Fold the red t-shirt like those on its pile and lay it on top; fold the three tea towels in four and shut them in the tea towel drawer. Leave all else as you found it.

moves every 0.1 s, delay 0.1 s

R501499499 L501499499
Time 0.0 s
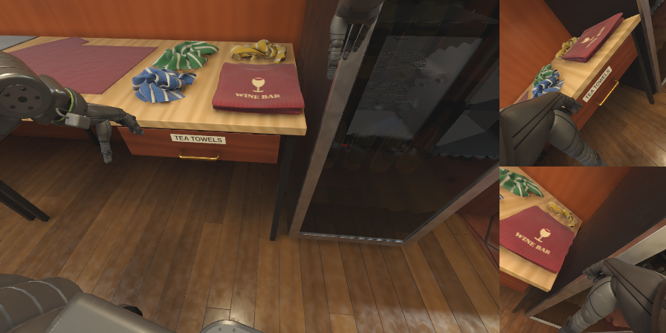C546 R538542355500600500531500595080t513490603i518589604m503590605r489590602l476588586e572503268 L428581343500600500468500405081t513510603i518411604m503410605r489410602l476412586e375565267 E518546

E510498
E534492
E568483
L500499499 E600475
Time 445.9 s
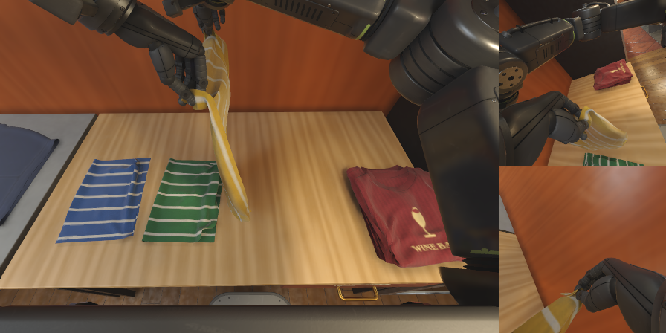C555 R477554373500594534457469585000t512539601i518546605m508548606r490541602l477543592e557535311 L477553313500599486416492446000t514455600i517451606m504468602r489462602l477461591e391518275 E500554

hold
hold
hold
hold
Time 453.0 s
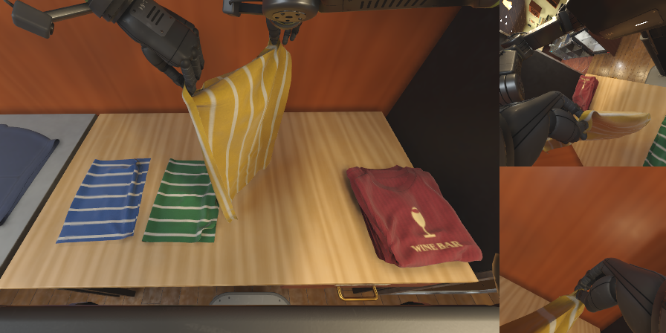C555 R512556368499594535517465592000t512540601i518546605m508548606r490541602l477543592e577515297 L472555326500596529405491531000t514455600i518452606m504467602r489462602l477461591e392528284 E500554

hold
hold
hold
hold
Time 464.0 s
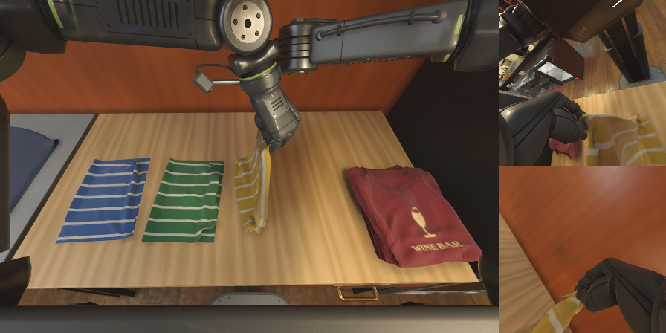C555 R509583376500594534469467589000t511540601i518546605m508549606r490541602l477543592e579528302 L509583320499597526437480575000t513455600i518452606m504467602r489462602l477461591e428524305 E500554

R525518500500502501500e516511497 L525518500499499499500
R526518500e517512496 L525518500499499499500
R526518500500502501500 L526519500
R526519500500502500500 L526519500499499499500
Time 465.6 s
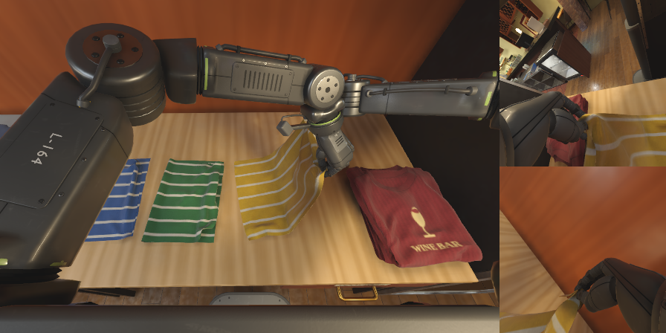C555 R542607378500594534478467592000t511540601i518546605m508549606r490541602l477543592e599543295 L541607321499598520434484573000t513455600i518452606m504467602r489462602l477461591e459545312 E500554

R513508499501501500500 L512509498500499500500e512520499
R510507499 L510507499500499499500e511515499
R508506499 L507506499e507514499
R505504499500501500500 L505504499e505512499
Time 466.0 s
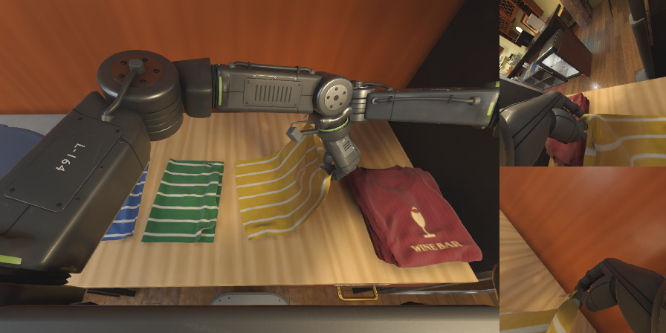C555 R546610378499594534479466592000t511540601i518546605m508549606r490541602l477543592e602546293 L546610321499598520433484573000t513455600i518452606m504467602r489462602l477461591e462551312 E500554

R503502499 L503502499e504513500
hold
L500500498
hold
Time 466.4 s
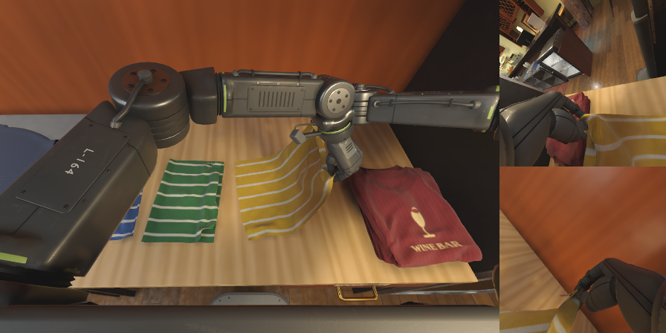C555 R548611378500594534480466592000t511540601i518546605m508549606r490541602l477543592e602547293 L548612321500598520433485572000t513455600i518452606m504467602r489462602l477461591e463555312 E500554

hold
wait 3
R497499499 L497499499
hold
L497499499
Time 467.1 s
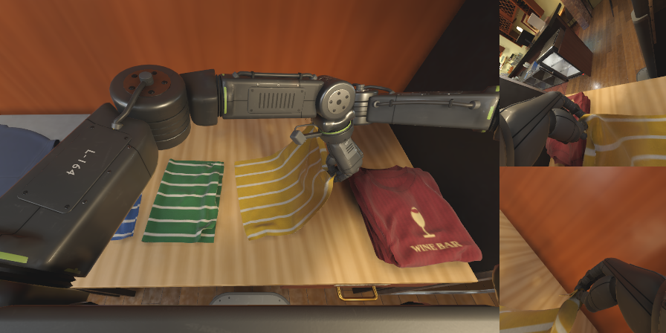C555 R548611378500594534480466592000t511540601i518546605m508549606r490541602l477543592e602547293 L548612321500598520433485572000t513455600i518452606m504467602r489462602l477461591e463555312 E500554

hold
hold
R499499498
hold
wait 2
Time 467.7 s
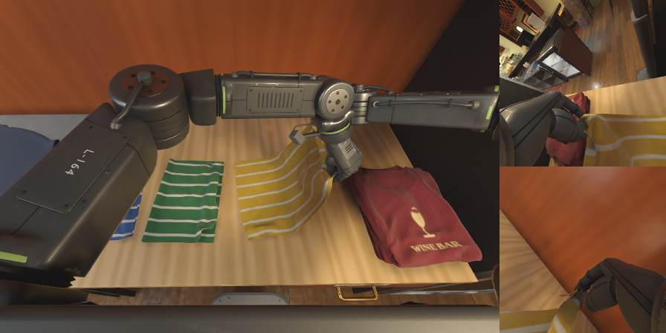C555 R548611378500594534480466592000t511540601i518546605m508549606r490541602l477543592e602547293 L547612321500598520433485572000t513455600i518452606m504467602r489462602l477461591e463555312 E500554

hold
hold
R499501499 L499501498
R499506499e497506501 L499507498e501509500
R499515499e497514502 L499515498e501518500
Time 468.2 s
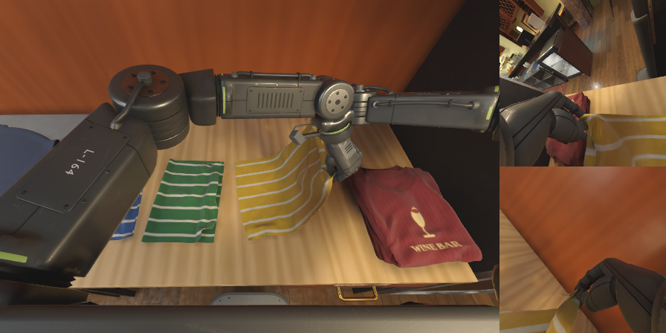C555 R548612378500594534480466592000t511540601i518546605m508549606r490541602l477543592e602547293 L547612321500598520433485572000t513455600i518452606m504467602r489462602l477461591e463555312 E500554

R499524499e498525501 L498524499e501526500
R499531499e498531501 L499531499e501532500
R499536499e499536502 L499536499e502535500
R499533499e499533502 L499533499e502533500
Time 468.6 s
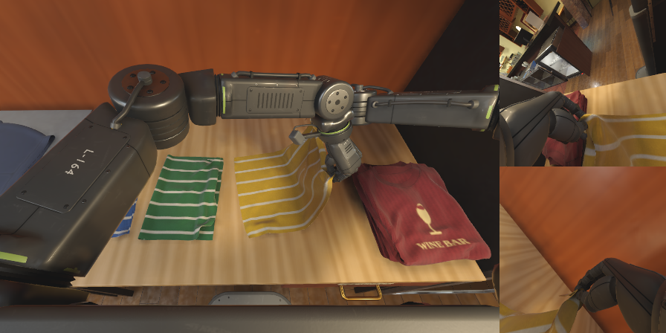C555 R548612378500594534480466592000t511540601i518546605m508549606r490541602l477543592e602545293 L547612321500598520433485572000t513455600i518452606m504467602r489462602l477461591e463554312 E500554

R499527499e499528501 L499527499e501528500
R499523498e499526500 L498523499e501526500
R499518498e499522500 L498519498e501524500
R499512498
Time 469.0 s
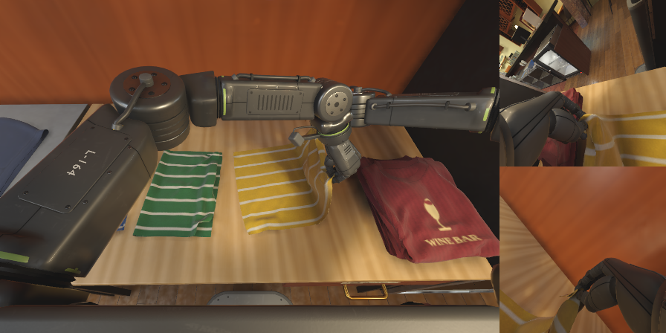C555 R548612378500594534480466592000t511540601i518546605m508549606r490541602l477543592e602546293 L547613321500598520433485572000t513455600i518452606m504467602r489462602l477461591e463555312 E500554

L499505499
hold
hold
hold
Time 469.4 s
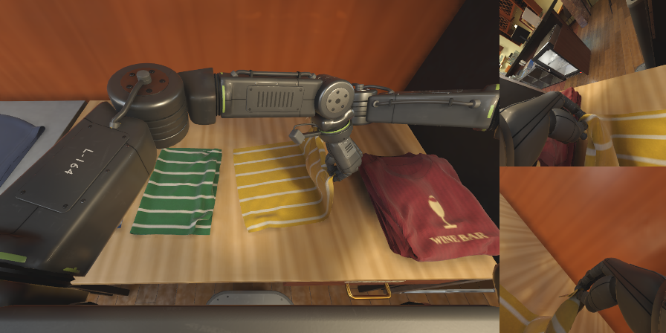C555 R548611378500594534480466592000t511540601i518546605m508549606r490541602l477543592e602546293 L547611321500598520433485572000t513455600i518452606m504467602r489462602l477461591e463555312 E500554

hold
hold
R498499499 L499500498500499500500
R497499499 L498500498500498500500e498505501
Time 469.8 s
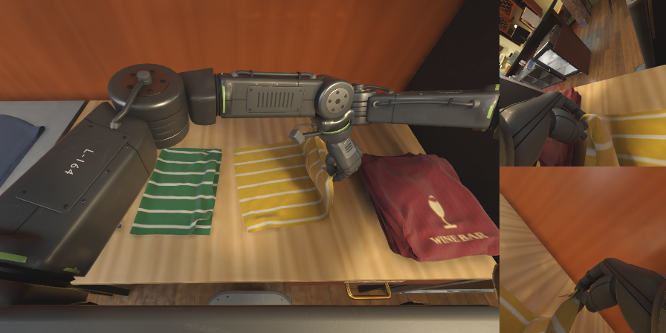C555 R548611378500594534480466592000t511540601i518546605m508549606r490541602l477543592e602546293 L547611321500598520433485572000t513455600i518452606m504467602r489462602l477461591e463555312 E500554

R494499499e498501502 L497500498499497499500e495509501
R492500498e495499504 L495500498499495499500e493511501
R488500497499499500500e493499506 L494500498499493499500e488510501
R486501497 L492501497499491498500e485511502
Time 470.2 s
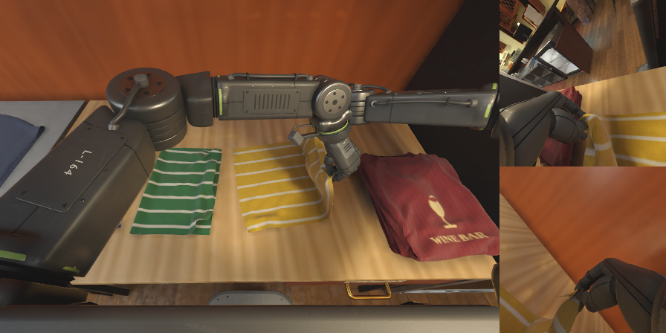C555 R546611378500594534480466592000t511540601i518546605m508549606r490541602l477543592e601546294 L546611321499598519430486570000t513455600i518452606m504467602r489462602l477461591e462557312 E500554

R482501497 L491502497499488498500e482511502
R480502496498500499500 L489503497498486497500
R477503495498500499500 L487503497498484497500
R474504495498499499500 L485504496498482496500
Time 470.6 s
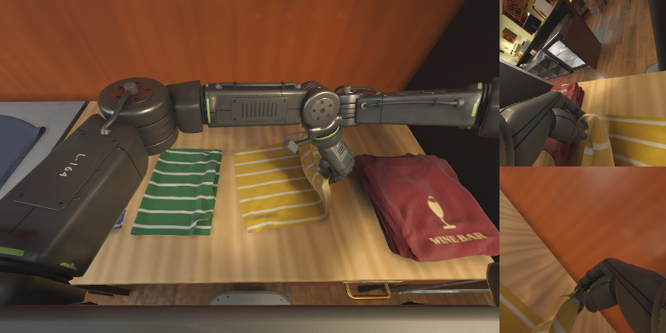C555 R541613377500595533479468592000t511540601i518546605m508549606r490541602l477543592e599547296 L544613320499598518421488560000t513455600i518452606m504467602r489462602l477461591e456561313 E500554

R472505495498499500500 L483505496498480496500
R470506495498499500500 L481507496497478496500
R470507494497499500500 L480508495497478496500t505473479
R469509494497499500500 L478509495497477497500e472494500
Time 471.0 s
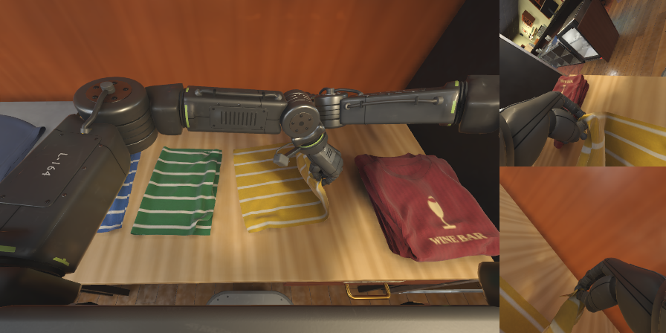C555 R532615376500595530478470593000t511540601i518546605m508549606r490541602l477543592e594547300 L539615320499599516409493541000t514455600i518452606m504467602r489462602l477461591e448561314 E500554

R469510494497499500500e476502514 L477510494498477497500
R470511494497499499500e477504513 L476512494498477497500
R471513494497499499500e476505513 L475514494497477497500
R471515494497499499500e477508512 L474515494497477497500
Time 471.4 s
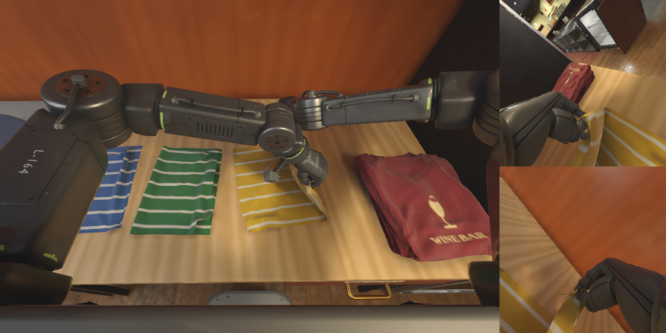C555 R523618374500596527477474594000t511540601i518546605m508549606r490541602l477543592e587548304 L532618318499599514402497517000t514455600i518451606m504467602r489462602l477461591e439558313 E500554

R472516494497498500500e476510512 L474516493497477497500
R473517494496498500500 L475517493498477497500
R474517494496499500500 L476518493498477497500
R475518494496499500500 L477518493498477497500
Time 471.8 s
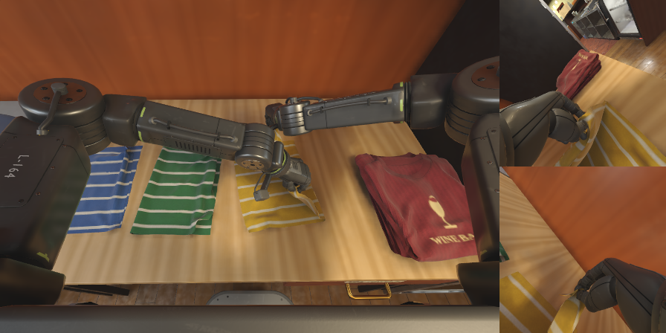C555 R514623372500597523475478594000t511540601i518546605m508549606r490541602l477543592e580550308 L524624316499599511400500492000t514454600i518451606m504468602r489462602l477461591e430560312 E500554

R476519494496500500500 L478518494499476498500
R477520494496500500500 L479519494499476498500
R478521494496500500500 L480520494499476498500
R479522495496500500500e476511506 L480521494499476498500
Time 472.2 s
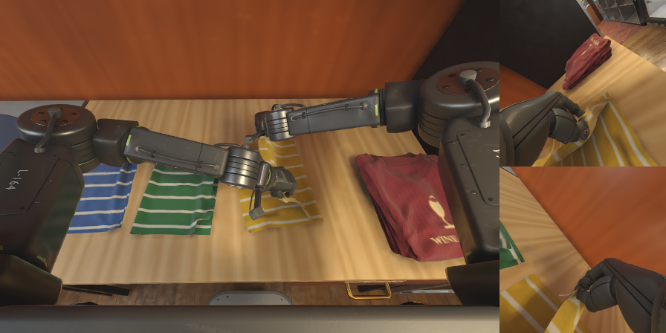C555 R507629371500598518475482595000t511540601i518546605m508549606r490541602l477543592e574554310 L517630315499600509406502466000t514454600i518451606m504468602r489462602l477461591e423569309 E500554

R480522494495500500500e477512506 L481521494499476498500e490522490
R481522495495500500500e477513505 L481521494500476498500e488529486
R482522495495500500500 L482521494500477498500e490530485
R482521495496500500500 L482521494500477498500e490531484
